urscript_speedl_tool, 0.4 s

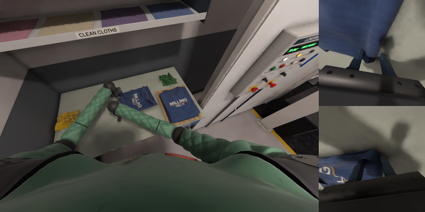R -309 845 448, 5 96 28, -91 15 -37, 44. L -388 844 636, 5 96 29, -91 16 -38, 44. Base. Head 0 58. Camera 1663, 0 85 52, 100 0 0

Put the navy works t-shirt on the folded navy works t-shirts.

speedl(in_tool([-0.001, -0.010, 0.002, 0.09, 0.01, -0.02]), a=5) # right
rq_move(188) # right
speedl(in_tool([0.000, -0.011, 0.002, 0.09, 0.01, -0.03]), a=5) # left
rq_move(189) # left
set_base([0.000, 0.000, 0.000])
set_head([0.00, 0.00])
